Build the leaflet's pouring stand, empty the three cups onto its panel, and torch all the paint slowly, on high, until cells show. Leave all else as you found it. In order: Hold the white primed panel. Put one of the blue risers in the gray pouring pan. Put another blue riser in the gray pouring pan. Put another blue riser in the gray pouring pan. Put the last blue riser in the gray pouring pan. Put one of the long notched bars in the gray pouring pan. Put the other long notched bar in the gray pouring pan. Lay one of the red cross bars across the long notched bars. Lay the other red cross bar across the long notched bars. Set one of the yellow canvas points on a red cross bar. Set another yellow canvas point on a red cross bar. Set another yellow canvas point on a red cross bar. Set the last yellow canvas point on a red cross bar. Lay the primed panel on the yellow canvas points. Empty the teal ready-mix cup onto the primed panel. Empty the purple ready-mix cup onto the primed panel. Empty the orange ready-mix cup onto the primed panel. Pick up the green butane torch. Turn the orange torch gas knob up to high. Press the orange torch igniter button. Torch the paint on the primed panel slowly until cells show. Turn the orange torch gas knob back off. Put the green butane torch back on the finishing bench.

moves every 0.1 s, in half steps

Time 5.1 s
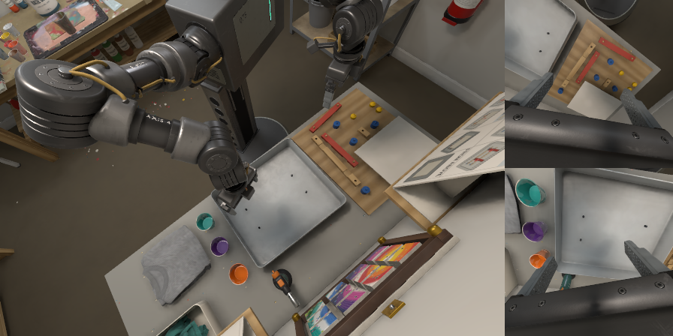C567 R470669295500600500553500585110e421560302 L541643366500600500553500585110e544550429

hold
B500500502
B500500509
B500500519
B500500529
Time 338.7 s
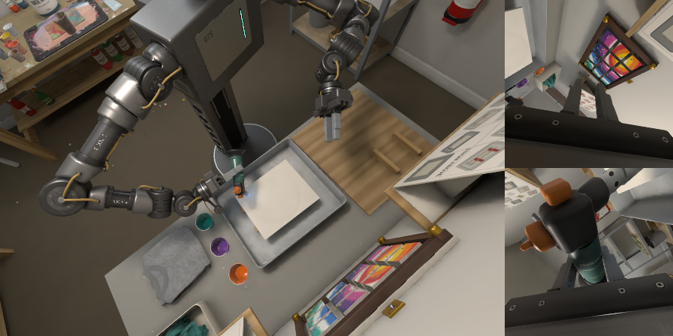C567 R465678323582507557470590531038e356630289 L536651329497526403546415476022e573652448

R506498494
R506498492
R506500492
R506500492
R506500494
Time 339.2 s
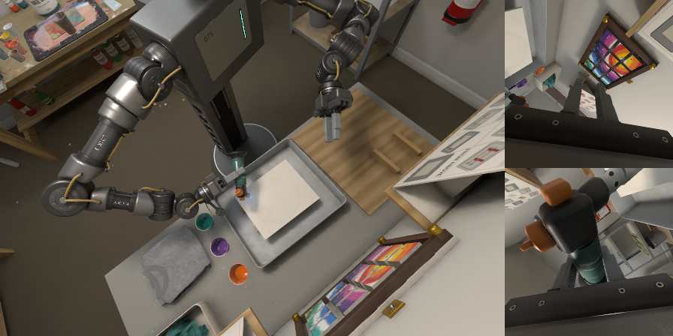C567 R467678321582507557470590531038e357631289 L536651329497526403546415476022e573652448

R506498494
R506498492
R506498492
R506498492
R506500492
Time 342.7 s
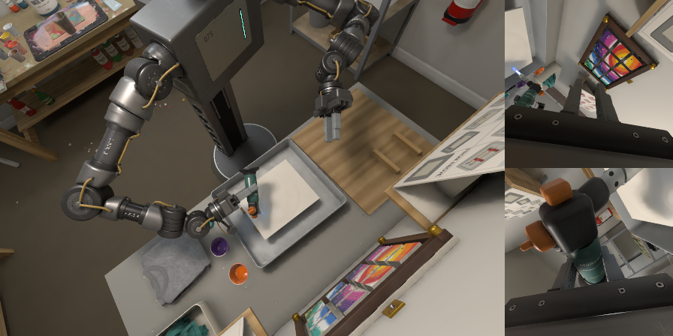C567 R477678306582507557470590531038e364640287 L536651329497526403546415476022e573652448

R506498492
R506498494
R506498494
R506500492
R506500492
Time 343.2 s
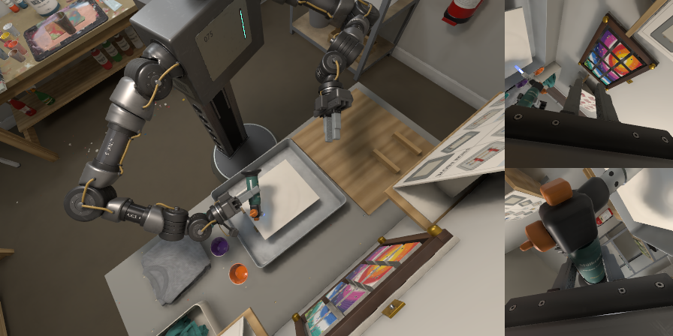C567 R479678304582507557470590531038e365642287 L536651329497526403546415476022e573652448

R506498492
R506498492
R506498492
R506500494
R506500494
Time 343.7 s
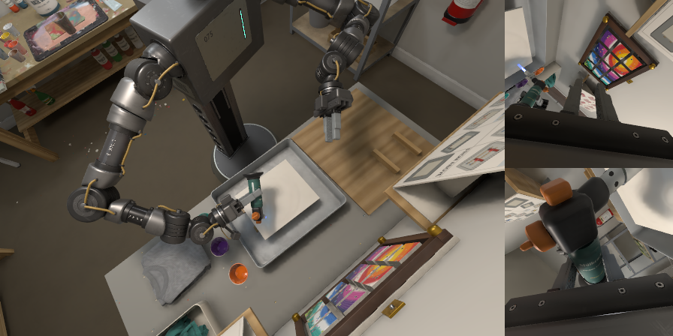C567 R481678302582507557470590531038e367643287 L536651329497526403546415476022e573652448

R506498492
R506498492
R506498492
R506500494
R506498492
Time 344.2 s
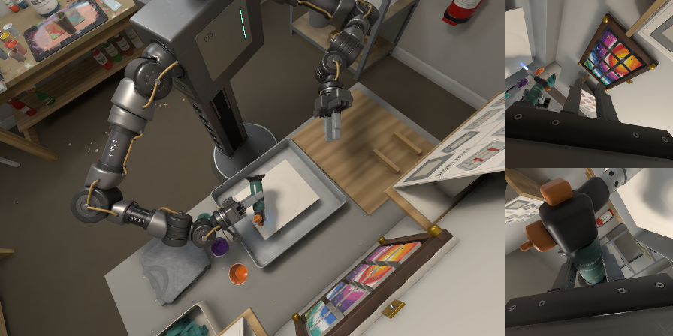C567 R482678299582507557470590531038e368644286 L536651329497526403546415476022e573652448

R506498492
R506498492
R504500494
R504500494
R506498492
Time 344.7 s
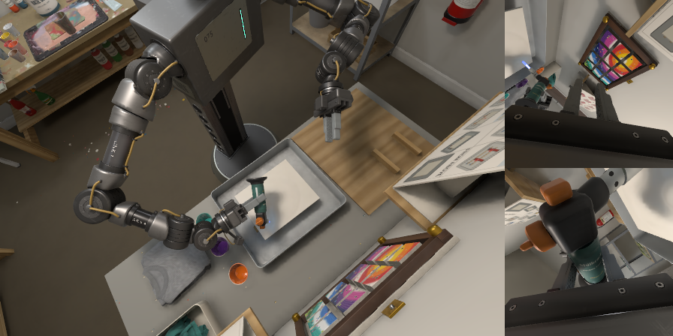C567 R484678297582507557470590531038e370645286 L536651329497526403546415476022e573652448

R506498492
R506498492
R506500492
R506500492
R504498494
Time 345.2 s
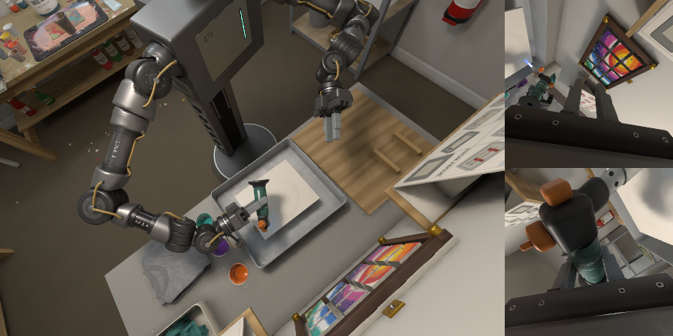C567 R485678295582507557470590531038e372646285 L536651329497526403546415476022e573652448

R494498496
R486498498
R488498498
R494498500
hold
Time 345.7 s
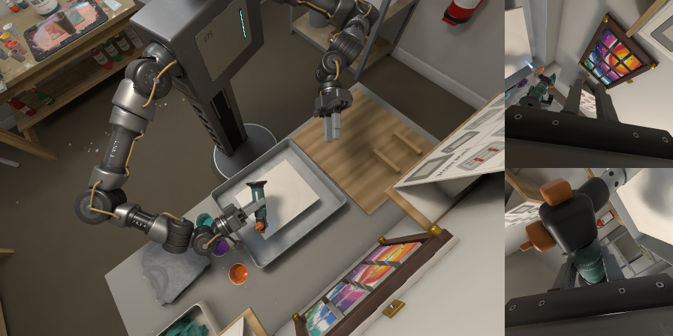C567 R484678294582507557470590531038e371645286 L536651329497526403546415476022e573652448

hold
R486498510
R472498516
R472498516
R484500512
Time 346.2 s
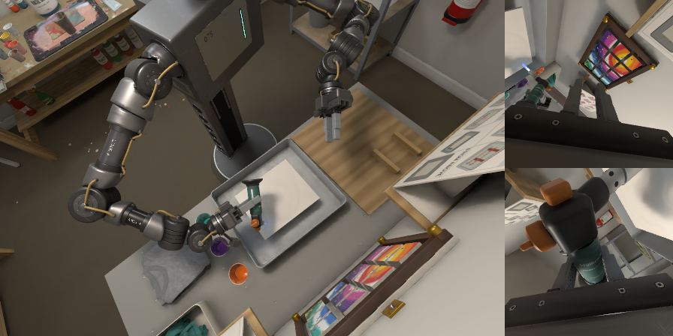C567 R479678296582507557470590531038e367642286 L536651329497526403546415476022e573652448

R494500510
R496500510
R496498508
R494498508
R492500508
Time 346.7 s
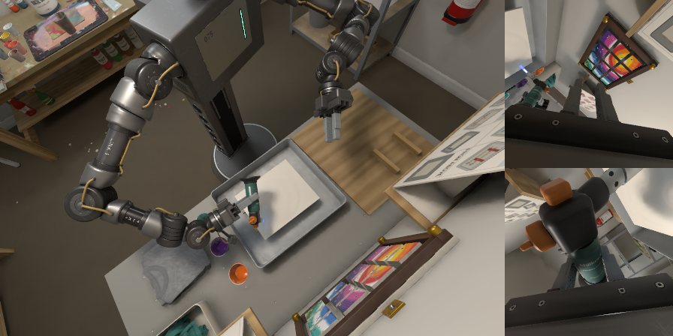C567 R478678299582507557470590531038e365641287 L536651329497526403546415476022e573652448

R494500510
R494500510
R494498510
R494498508
R494498508
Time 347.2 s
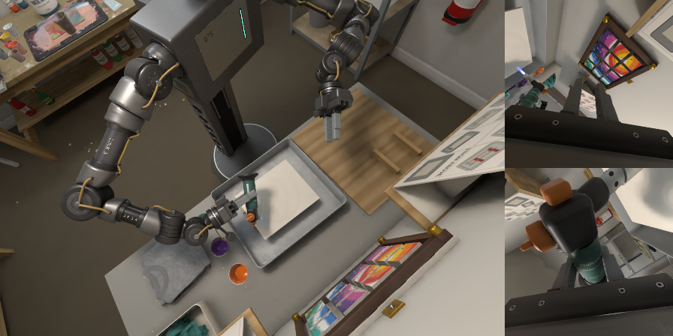C567 R476678301582507557470590531038e364640287 L536651329497526403546415476022e573652448

R494498510
R494500510
R494500508
R494500508
R494498510
